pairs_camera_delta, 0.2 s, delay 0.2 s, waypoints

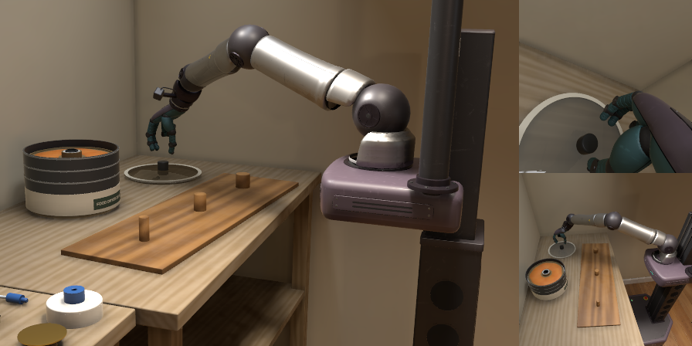R -276 -72 1974, -2 97 23, -75 -16 64, 55, tips 15 12 124, 24 82 125, 6 82 126, -10 40 66, -22 39 59. Base. Camera 1344, 2 -97 -24

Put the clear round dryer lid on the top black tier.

position x=+0 y=+19 z=+5 rotation rx=+0.1 ry=+0.0 rz=+0.1 grip=-1 thumb thumb_x=+0 thumb_y=+0 thumb_z=+0 index index_x=+0 index_y=+0 index_z=+0 middle middle_x=+0 middle_y=+0 middle_z=+0 ring ring_x=+0 ring_y=+0 ring_z=+0 little little_x=+1 little_y=+0 little_z=-1 | base forward=-1 left=+0 turn_left=+0.0
